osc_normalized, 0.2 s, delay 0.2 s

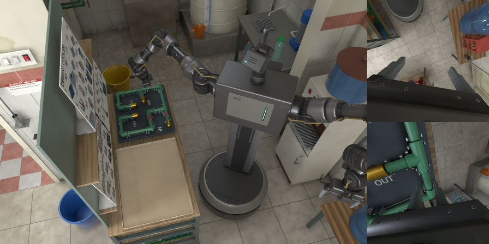R -132 -719 91, -34 1 -94, -79 -55 28, 29. L 419 446 399, 0 0 -100, 0 100 0, 110. Camera 1038 70 1549, -53 -25 -81, -38 92 -3

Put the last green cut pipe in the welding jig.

[-0.031, -0.020, 0.215, -0.004, -0.093, 0.015, -0.25, 0.000, 0.000, 0.000, 0.000, 0.000, 0.000, -1.00]
